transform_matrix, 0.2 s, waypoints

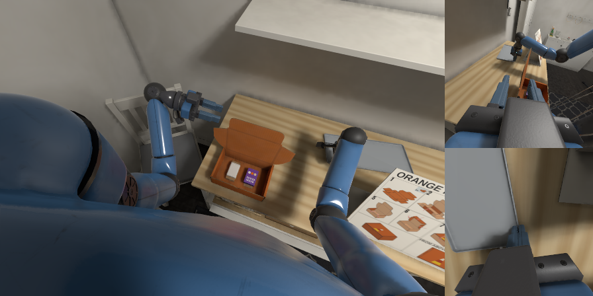R 603 -329 19, 9 -23 -97, -98 -20 -4, 3. L 474 196 274, 19 -95 -24, -98 -20 2, 40. Base. Camera 92 25 767, 45 18 -87, 37 -93 0
right matrix: 0.186 -0.978 0.090 0.603 -0.953 -0.202 -0.227 -0.329 0.240 -0.043 -0.970 0.019; gripper: 0.003
left matrix: 0.067 -0.980 0.188 0.474 -0.235 -0.199 -0.951 0.196 0.970 0.020 -0.244 0.274; gripper: 0.040
base: 0.000 0.000 0.000

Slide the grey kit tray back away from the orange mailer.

right matrix: 0.102 -0.992 0.076 0.629 -0.964 -0.117 -0.240 -0.362 0.247 -0.049 -0.968 0.020; gripper: 0.000
left matrix: 0.067 -0.980 0.188 0.474 -0.235 -0.198 -0.952 0.196 0.970 0.020 -0.243 0.274
